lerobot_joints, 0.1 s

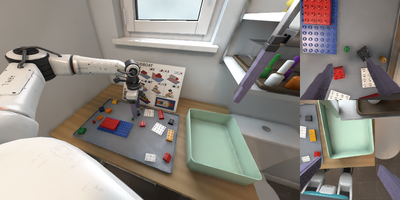R joints 136 25 -106 86 -50 98 -122, 426 -112 359, 0 0 -100, 0 -100 0, 128. L joints 106 60 -113 103 -84 79 -23, 452 327 83, -1 0 -100, 89 45 -1, 74. Torso joints 375. Base. Head 31 40. Camera 143 44 513, 65 40 -64, 52 -85 0
{"right_j1.pos": 135.6, "right_j2.pos": 24.8, "right_j3.pos": -106.1, "right_j4.pos": 85.8, "right_j5.pos": -49.8, "right_j6.pos": 98.2, "right_j7.pos": -122.0, "right_grip.pos": 100, "left_j1.pos": 105.8, "left_j2.pos": 60.2, "left_j3.pos": -113.4, "left_j4.pos": 102.6, "left_j5.pos": -84.2, "left_j6.pos": 79.4, "left_j7.pos": -23.1, "left_grip.pos": 58, "t1.pos": 374.5, "forward.pos": 0.0, "left.pos": 0.0, "turn_left.pos": 0.0, "pan.pos": 31.4, "tilt.pos": 40.0}

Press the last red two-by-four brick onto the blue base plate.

{"right_j1.pos": 135.6, "right_j2.pos": 24.8, "right_j3.pos": -106.1, "right_j4.pos": 85.7, "right_j5.pos": -49.7, "right_j6.pos": 98.1, "right_j7.pos": -122.0, "right_grip.pos": 100, "left_j1.pos": 103.8, "left_j2.pos": 49.4, "left_j3.pos": -113.5, "left_j4.pos": 94.2, "left_j5.pos": -81.7, "left_j6.pos": 76.5, "left_j7.pos": -17.6, "left_grip.pos": 58, "t1.pos": 374.7, "forward.pos": 0.0, "left.pos": 0.0, "turn_left.pos": 0.0, "pan.pos": 31.4, "tilt.pos": 40.0}
